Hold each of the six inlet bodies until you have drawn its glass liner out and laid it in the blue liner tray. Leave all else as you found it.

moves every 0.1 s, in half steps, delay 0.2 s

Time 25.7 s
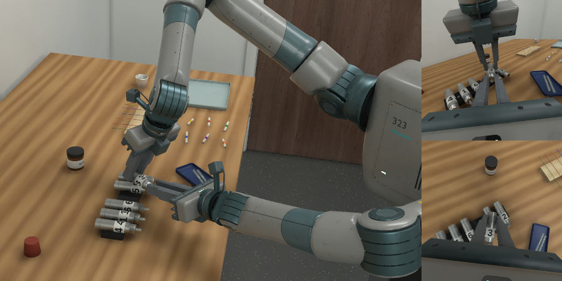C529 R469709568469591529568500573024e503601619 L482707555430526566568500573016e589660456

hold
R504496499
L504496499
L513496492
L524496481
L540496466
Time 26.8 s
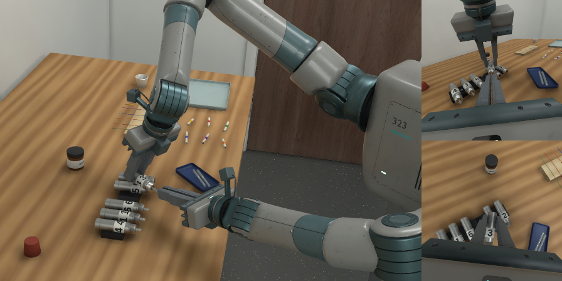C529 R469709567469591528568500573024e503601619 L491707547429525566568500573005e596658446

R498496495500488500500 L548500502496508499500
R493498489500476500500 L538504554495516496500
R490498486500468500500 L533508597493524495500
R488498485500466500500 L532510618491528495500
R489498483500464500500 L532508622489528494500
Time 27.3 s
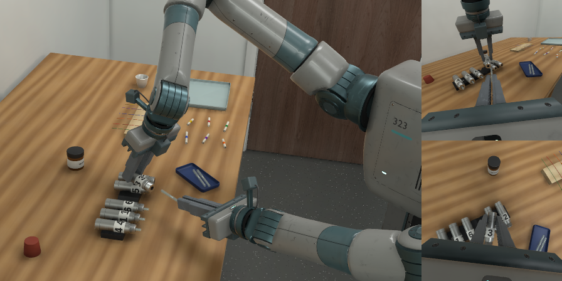C529 R468709566467591527562500578024e503602620 L501708546433528569572500569005e598655443

R490496481500464500500 L534508623490528492500
R490498481500464500500 L533508620490528492500
R489498483499464502500 L532510618492528493500
R489498483500464500500 L530518600493526495500
R490498481500464500500 L525524579493520495500
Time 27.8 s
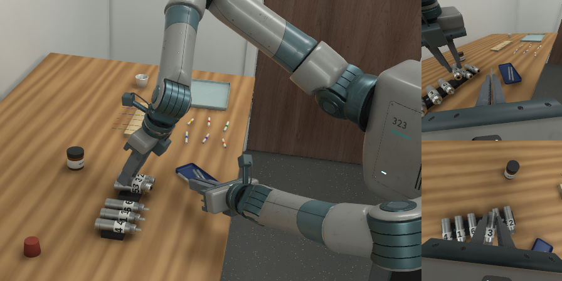C529 R465709563461591517540500592024e503603623 L507710571450536579585501553005e588654457

R490496481500464500500 L517530548
R492496482500466500500 L510530525498506499500
R494496487500474500500 L505522508
R498496493 L504510501500502500500
hold
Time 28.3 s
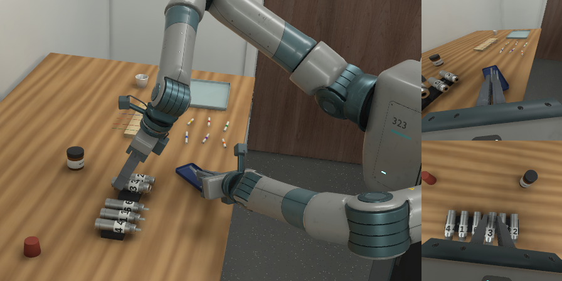C529 R462710560458591508518500598024e503605627 L511715583460540582590500544005e585658463

hold
hold
L503498499500500500511
hold
hold
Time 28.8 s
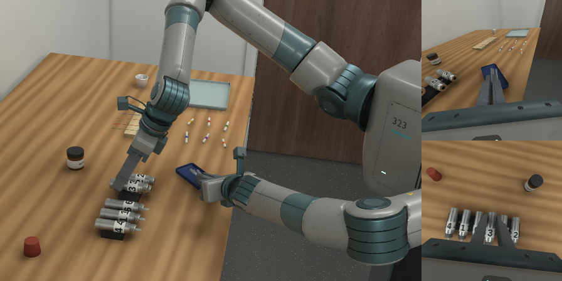C529 R461710559458591505512500599024e503606628 L511717584461540583590500543005e585661463

hold
R504498501 L502496501
R504508501 L498484493501498503500
R504520499 L491472484501494503500
R503530499 L481462465503488503500
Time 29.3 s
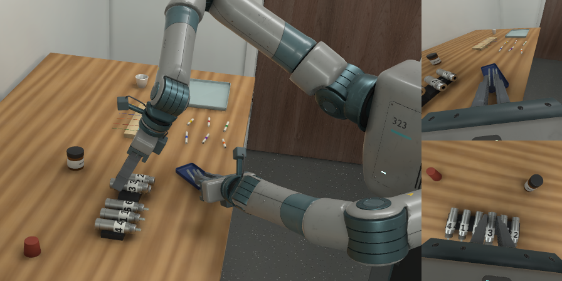C529 R461710559458591505512500599024e503606628 L511717583461540583590500543016e585660463

R503532499 L471460451505482504500
R502528501 L462468435507478505500
R504520501 L455476424508476507500
L453484419508474507500
R504504499500500500510 L451486417508474507500
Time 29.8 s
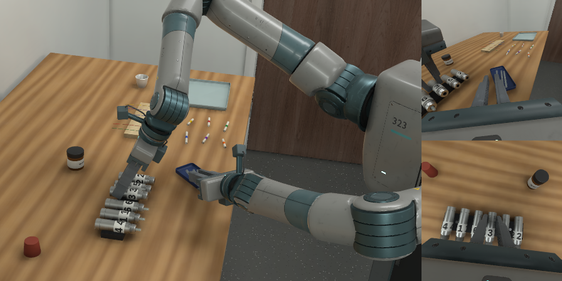C529 R461717559458591505512499599024e501609626 L505710575451536579585501552016e588655458

R503500499500500500505 L453488419509474505500
L455490424509476505500
R502498501 L461492433507480505500
L465492443506482506500
L474492454505486504500
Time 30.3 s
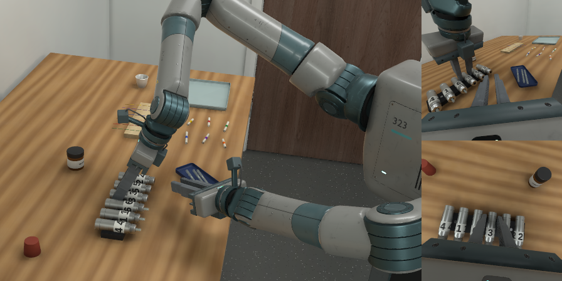C529 R461718559458591505512500599029e500610625 L495708560438530572576500565016e591656453

R504494501 L481492465503488503500
R504476499 L489494477
R503456497
R500452477
R497462454
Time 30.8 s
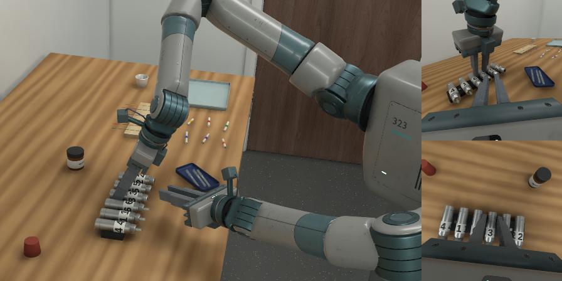C529 R461716559458591505512500599029e501608626 L489707550430526566569500573016e593658450

R495482443
R496494447
R497500467
R502498484497500501500
hold
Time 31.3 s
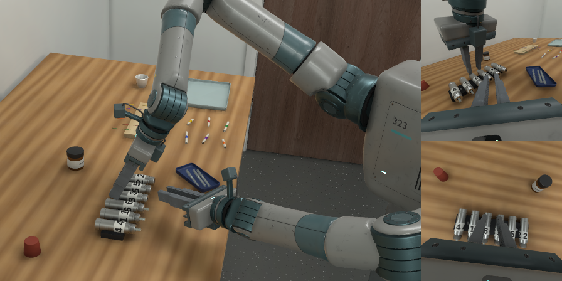C529 R460711550458591506512499599029e501604617 L489707549430526566568500573016e593657450

hold
hold
hold
R502498501
R502500501
R502514501
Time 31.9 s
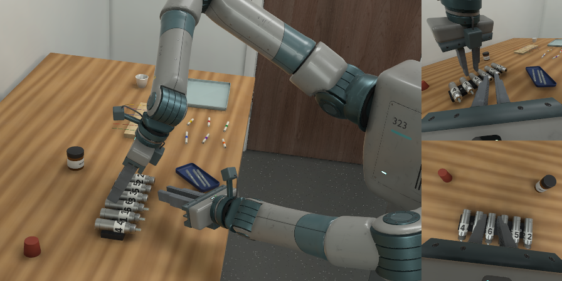C529 R460711549458591505512500599029e501604617 L489707550430526566568500573016e593657450

R502530501
R502536501
R502532501
R502518501
R504508501
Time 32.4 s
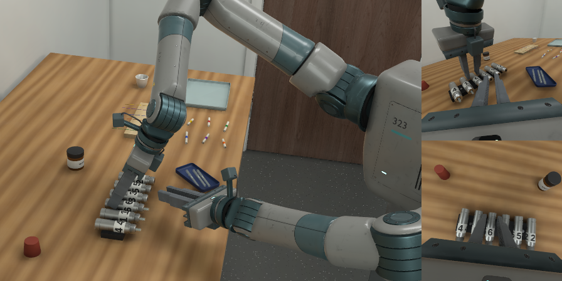C529 R460716549458591505512500599029e499606615 L489707550430526566568500573016e593657450

hold
R504498499500500500471
hold
hold
hold
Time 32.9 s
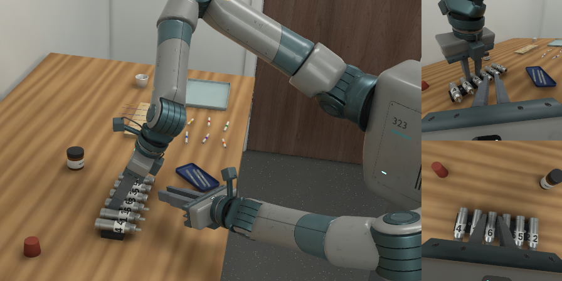C529 R460718549458591505512500599024e498607614 L489707550430526566568500573016e593657450

R502492501
R502472501
R504450501500502500500
R507440509500514500500 L504496501
R514444520500528500500
R520462533500538500500
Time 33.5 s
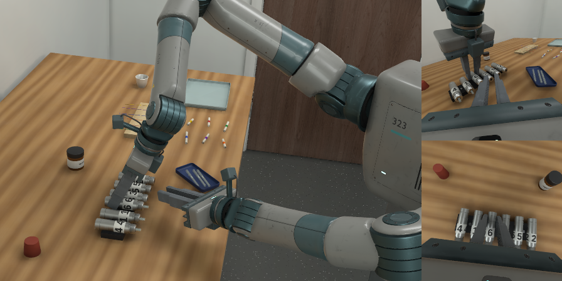C529 R460714549458591505513500599024e500604616 L489707550430526566568500573016e593657450

R523480542500544500500
R527492548502544501500
R528496551502546501500
R529496549502544501500
R529496549500544500500 L501496503
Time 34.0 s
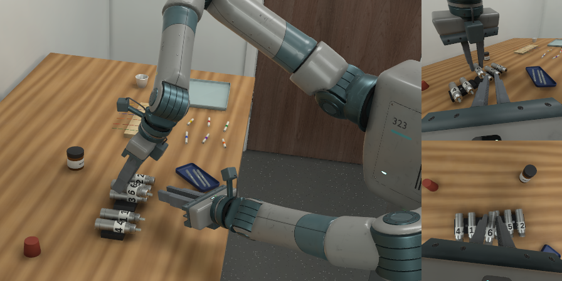C529 R464708555461591515536500593024e502601616 L489707550430526566568500573016e593657450

R530498547500544500500 L491496512
R527498544500540500500 L482496521
R521498531500528500500 L475496527
L473496527
L482496519
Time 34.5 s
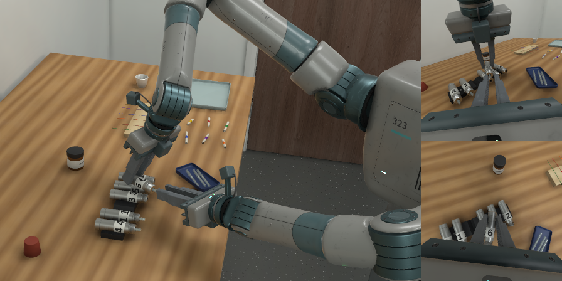C529 R469709566468591528565500576024e503600618 L487707552430526566569500573016e591658453

hold
hold
hold
L503498499500500500484
hold
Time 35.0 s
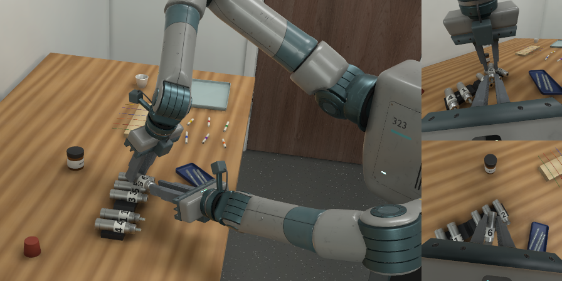C529 R470709567469591529568500573024e503600618 L484707555430526566568500573016e589658455

hold
L504496501
L504496501
hold
L504496499
L512496491
L524496481
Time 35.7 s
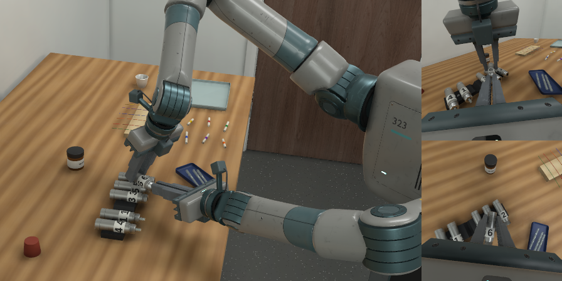C529 R470709567469591529568500573024e503600618 L484707555430526566569500573005e589658455

L540496466
L554498451
L565498443
L570498436
L569498440500500500500
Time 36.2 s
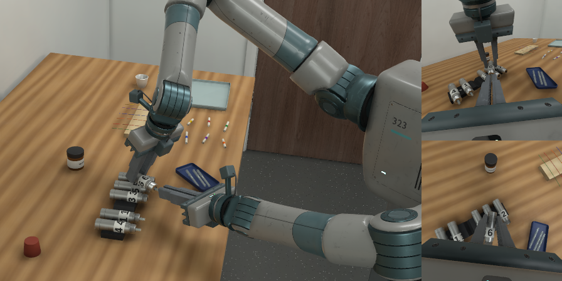C529 R471709567470591528568500573024e503600618 L489707550430526566568500573005e592657451

R501494498500498500500 L558498457500502500500
R495496485500486500500 L547502513498510499500
R487496472500472500500 L536506570493520495500
R480498461500462500500 L529510619491528495500
R479498458500458500500 L527510642488534491500
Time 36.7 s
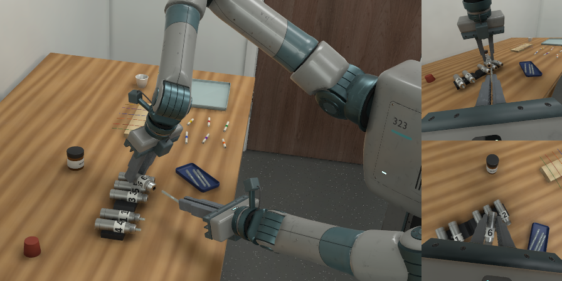C529 R469709565467591527563500577024e503600618 L502707544433527569571500570005e600655440

R480498456499456502500 L529512649488534491500
R480498455499454502500 L532512648488534491500
R480498455500454500500 L531516632490532492500
R480498455500456500500 L525520613491528495500
R480498455498458499500 L518530574495520496500
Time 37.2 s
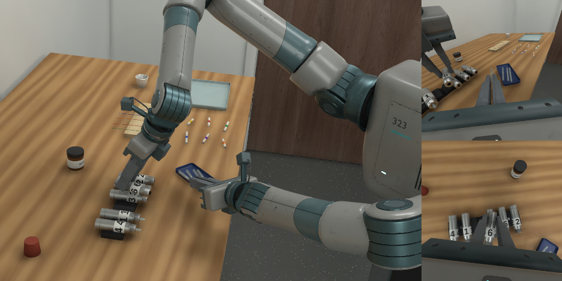C529 R464709557460590516536500593024e502601616 L507711574452537580586500551005e588655457

R481496457498460499500 L511534540496512499500
R489496471500472500500 L508528513
hold
hold
hold
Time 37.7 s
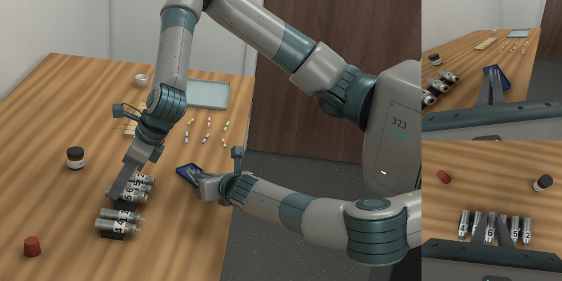C529 R460710549458591506513500599024e501603616 L509717583461540583590500543005e585661464

hold
L502498501500500500511
hold
hold
hold
R504498501 L503496499
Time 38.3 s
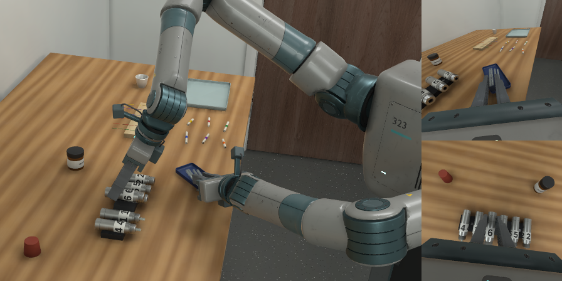C529 R460710549458591505512500599024e501603616 L509717583461540583590500543016e585661464

R504508501 L501484492502496501500
R504522501 L494472481502494501500
R503530499 L486462463503488503500
R503532499 L479460448505482504500
R503526499 L472468430507478505500
R504520501 L467476420509476505500
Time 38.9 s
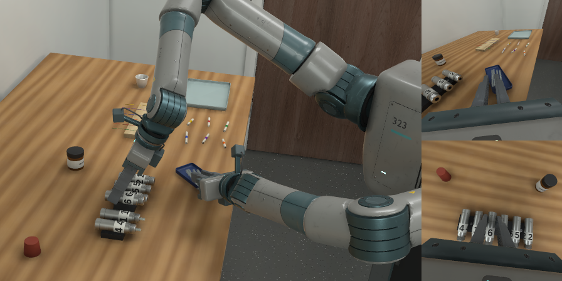C529 R460714549458591506512500599024e500605614 L507713580457539581588500547016e586656461

L464484412508476507500
R504504501500500500510 L464486411508474507500
R504498499500500500505 L467488414508476507500
R504498499 L468488418508476507500
L473492428507480505500
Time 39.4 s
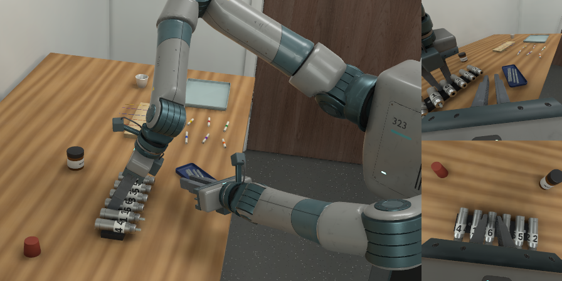C529 R460718549458591506512500599034e499606614 L501709565443533576580501560016e590655454

R502498501 L476492438507482505500
L482492451505486504500
R502494501 L486494463503488503500
R502476501 L491494478
R501456496 L498496489
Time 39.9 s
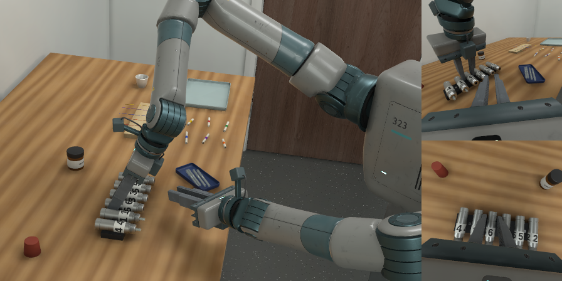C529 R460718549458591506512500599029e499607614 L494707549431527568570500571016e595657447

R500452477
R497464454
R497480444
R496494447
R500498466
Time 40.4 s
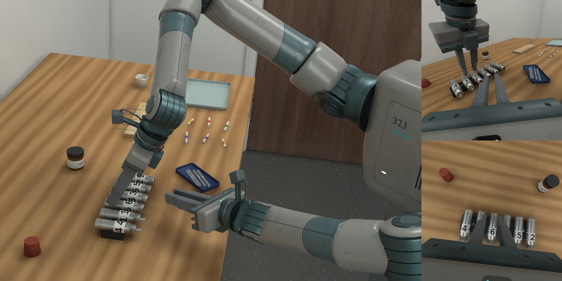C529 R460711545458591505512500599029e500602609 L493707547430526566569500573016e596656446

hold
hold
hold
hold
hold
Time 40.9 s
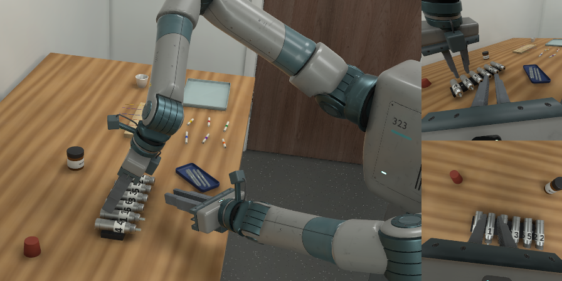C529 R459711539458591506512499599029e499602605 L493707547430526566569500573016e595656446

R502514501
R502530501
R502538501
R502532501
R502518501
R504508501
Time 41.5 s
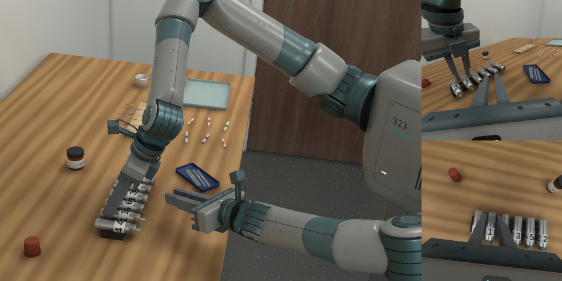C529 R459716539458591506512499599029e498604603 L493707547430526566568500573016e595656446

hold
R504498501498500499471
hold
hold
hold
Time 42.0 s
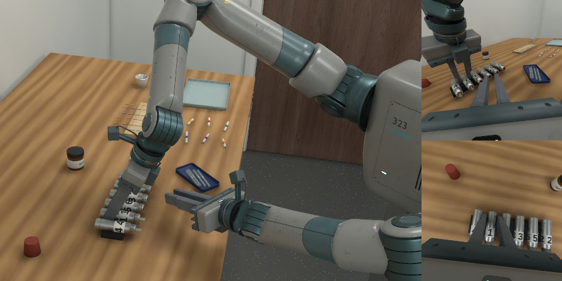C529 R459718539458591505512500599025e497605603 L493707547430526566569500573016e595656446

R502492501
R502472501
R503448503502502501500
R511438517499514502500
R521444537499528502500
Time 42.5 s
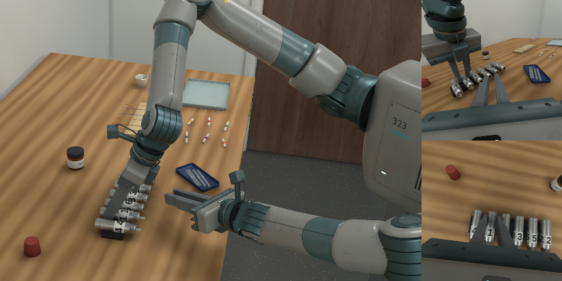C529 R459715539458591505512500599024e498604604 L493707547430526566569500573016e595656446

R528464557500540500500
R532482569502546501500
R535492574502548501500
R537496575500548500500
R538498577500546500500
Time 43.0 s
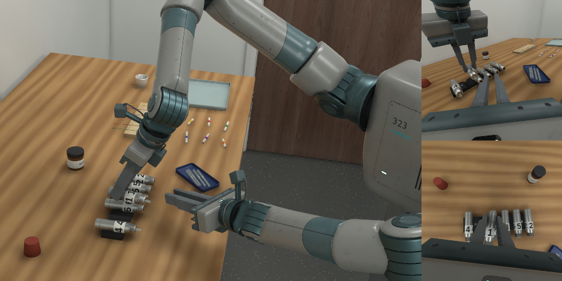C529 R464708550460590516537500593024e502599609 L493707547430526566569500573016e595656446

R537498575500546500500 L499496502
R534498570501542498500 L486496516
R528496557501536498500 L469496532
R521496537500524500500 L460496541
R512496519 L462496541
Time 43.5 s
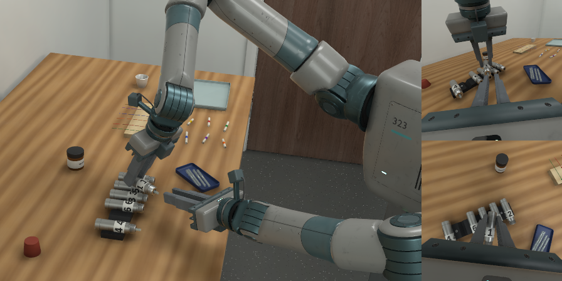C529 R471709565468591527564500577024e503599617 L491707549430526566569500573016e594657448

R506496506502504501500 L473496527
hold
hold
hold
L504498501
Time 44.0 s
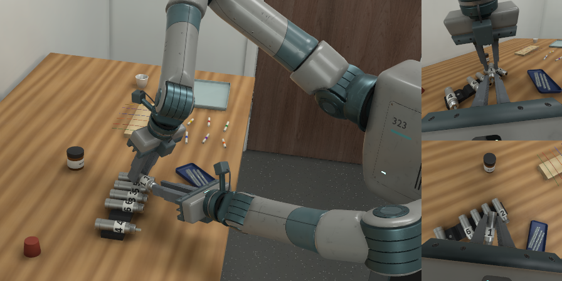C529 R472709567469590529568500573024e504599617 L485707554430526566569500573016e590658454

hold
hold
L502498501
L501498503500500500484
hold
hold
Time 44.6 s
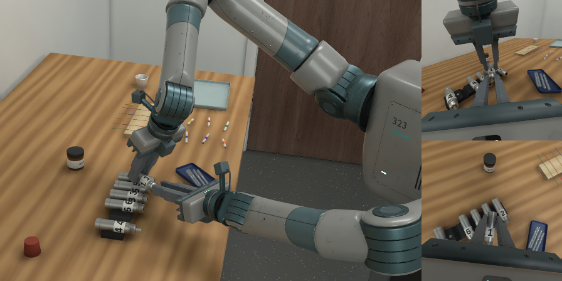C529 R472709567469590529568500573024e504599617 L485707555430526566569500573012e590658455

hold
L504496499
L513496492
L524496481
L540498466
L553498453
L565498443
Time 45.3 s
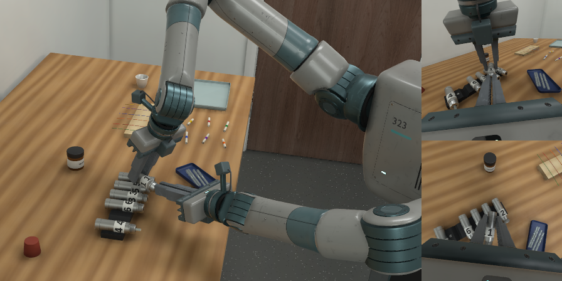C529 R472709567469591529568500573024e504599617 L486707554430526566568500573005e590657454

L571498438500500500500
L569498440
R501496498500498500500 L558498457500502500500
R494496481500488500500 L545502504498508499500
R486496463500476500500 L533504555495516496500
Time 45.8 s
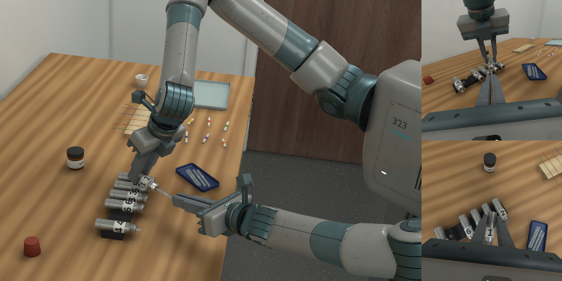C529 R472709567469591529568500573024e504599617 L498707543429526566568500573005e599655442

R478498449500466500500 L525508596493524495500
R476498442498462499500 L524508617492528493500
R477498441497462501500 L525510624490528492500
R477496439499462502500 L527508627490528492500
R477496439499462502500 L526508622489528494500
